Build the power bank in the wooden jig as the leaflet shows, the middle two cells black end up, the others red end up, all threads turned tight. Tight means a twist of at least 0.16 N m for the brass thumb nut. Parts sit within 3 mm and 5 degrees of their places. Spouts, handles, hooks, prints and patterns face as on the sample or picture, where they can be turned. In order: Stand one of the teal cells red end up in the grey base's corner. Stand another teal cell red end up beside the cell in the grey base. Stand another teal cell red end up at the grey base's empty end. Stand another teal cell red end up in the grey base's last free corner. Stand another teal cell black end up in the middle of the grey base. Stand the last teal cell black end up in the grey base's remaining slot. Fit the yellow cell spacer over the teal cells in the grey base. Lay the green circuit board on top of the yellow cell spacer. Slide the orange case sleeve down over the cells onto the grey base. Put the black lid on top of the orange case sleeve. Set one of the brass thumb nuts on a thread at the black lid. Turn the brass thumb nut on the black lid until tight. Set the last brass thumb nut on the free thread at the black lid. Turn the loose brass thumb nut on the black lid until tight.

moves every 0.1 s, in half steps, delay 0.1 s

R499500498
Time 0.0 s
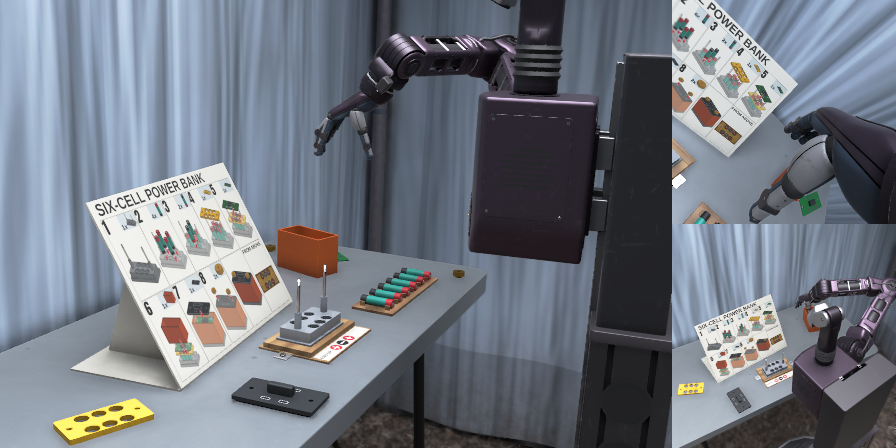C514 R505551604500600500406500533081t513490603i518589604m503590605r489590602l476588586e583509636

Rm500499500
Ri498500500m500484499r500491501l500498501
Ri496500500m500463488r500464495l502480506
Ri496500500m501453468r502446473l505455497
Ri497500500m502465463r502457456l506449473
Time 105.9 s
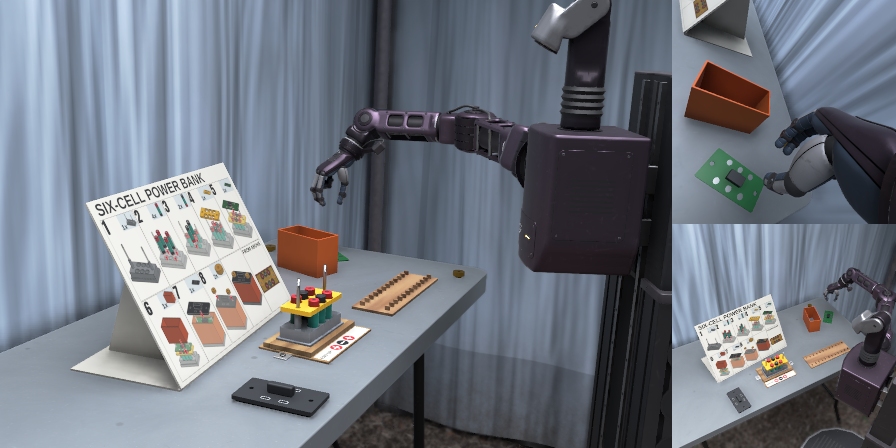C514 R501593696500600500406500465030t513518605i520561605m506560605r492534555l482532550e579547673

hold
hold
R501506497
R501540497
R501578497
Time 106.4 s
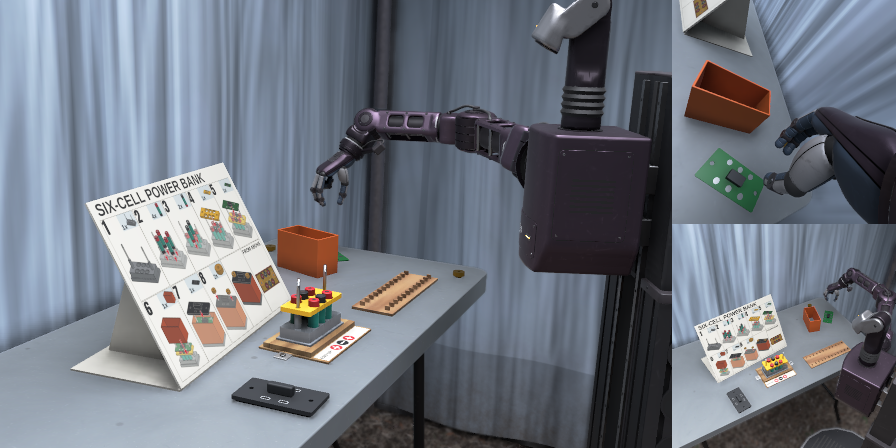C514 R501595695500600500406500465030t513518605i520561605m506560605r492534555l482532550e579548673

R500604500
R500604500
R501582497e479520495
R503556497e483510496
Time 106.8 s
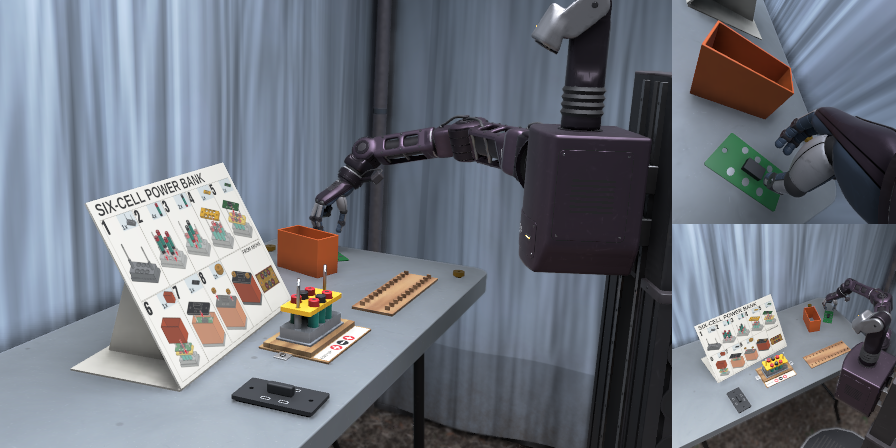C514 R500612696500600500406500465030t513518605i520561605m506560605r492534555l482532550e576552672

R501528497e488504496
Re495504498
hold
hold
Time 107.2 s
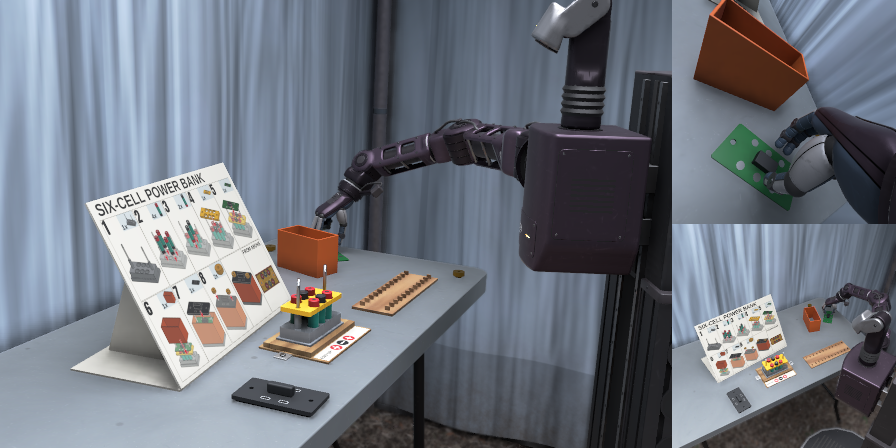C514 R501618696500600500406500466030t513518605i520561605m506560605r492534555l482532550e574553672

hold
hold
hold
R500498496
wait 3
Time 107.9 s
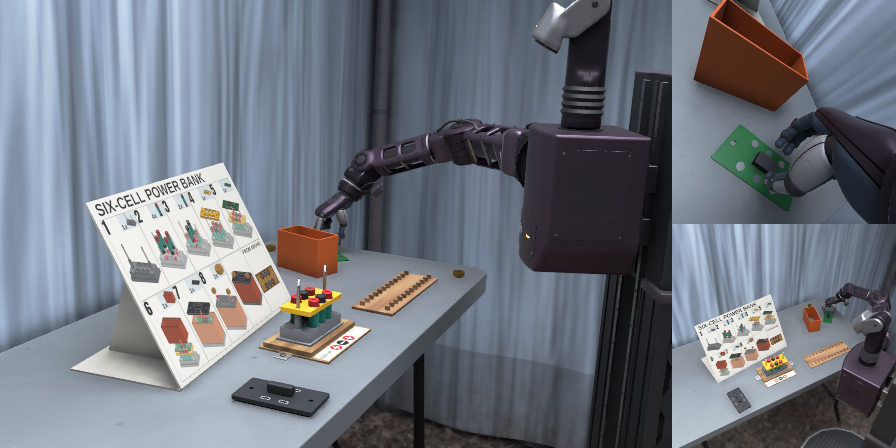C514 R501618696500600500406500465030t513518605i520561605m506560605r492534555l482532550e574553672

R502508495500498500500
R502518493
R502524493
R500522496
R501514497
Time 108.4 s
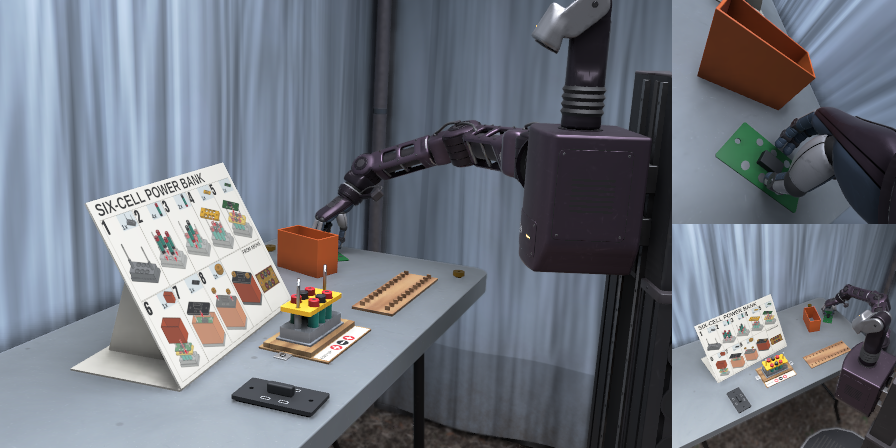C514 R501621695500600500406500465030t513518605i520561605m506560605r492534555l482532550e573555671

hold
hold
Rt500505500i500495500m500495500
hold
Rt500506500i500494500m500495500
